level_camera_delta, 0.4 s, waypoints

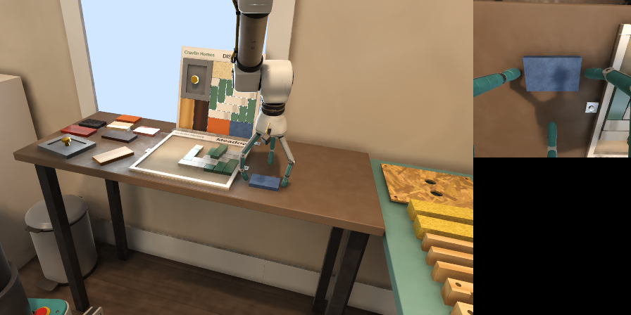R 111 455 776, 4 99 15, -72 -8 69, 110, tips 0 -62 200, 53 31 199, -53 31 200. Base. Camera 477, 2 47 88, 100 -5 0

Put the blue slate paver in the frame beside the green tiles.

R500505500500500500497t500502500i497498501m502499500 B500500500
